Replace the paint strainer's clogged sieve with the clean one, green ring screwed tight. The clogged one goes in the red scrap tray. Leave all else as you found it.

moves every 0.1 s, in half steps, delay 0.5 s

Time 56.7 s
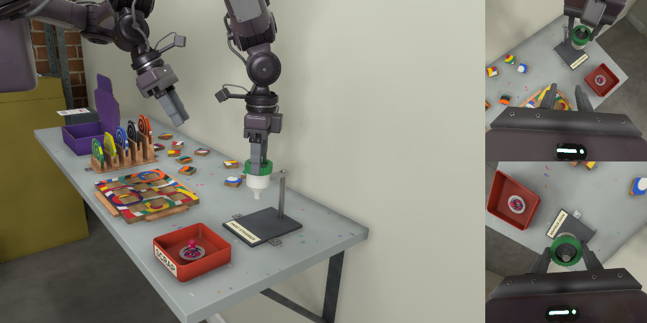C521 R510576449500600500524500597059e486463391 L467555464550587493487500401036e400506533

R496498501500600500500e500500506
R496498499500602500500e501502504
R496498499500604500500e501502504
R496498499500604500500e501502504
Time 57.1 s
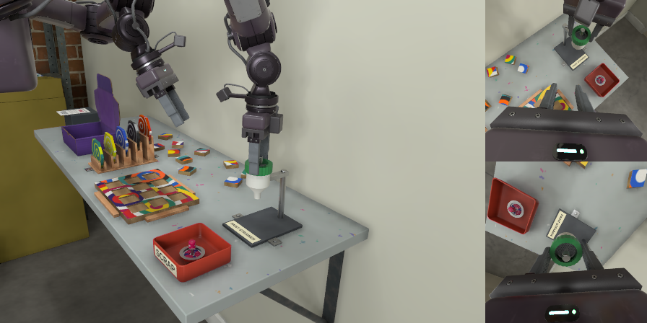C521 R510576449500600500539500592059e487463391 L467555464550586493487500401036e400506533

R496498499500604500500e501502504
R496498499500604500500e501502504
R496496499500606500500e501502504
R496496499500606500500e501502504
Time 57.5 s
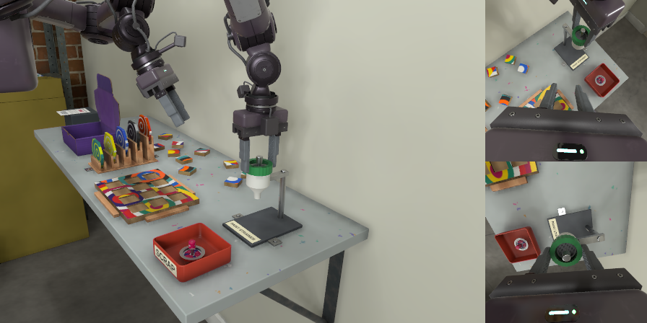C521 R510576449500600500591500541059e486463391 L467555465550587493487500401036e400506533

R496496499500604500500e501502504
R494496498500604500500e501502504
R494496498500604500500e501502504
R494496498500604500500e501502504
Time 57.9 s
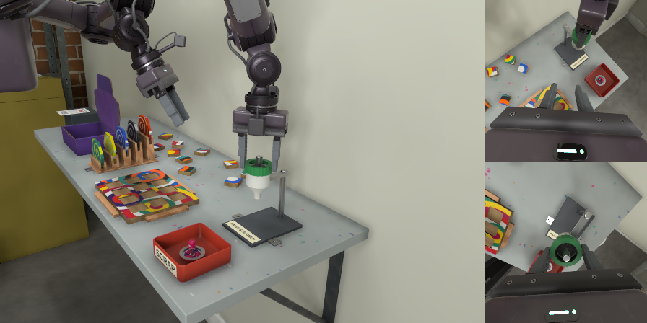C521 R510576449500600500589500455059e486463391 L467555465550586493487500401036e400506533

R494496498500604500500e501502504
R494496498500604500500e501504504
R494496498500606500500e501504504
R494496498500606500500e500500506
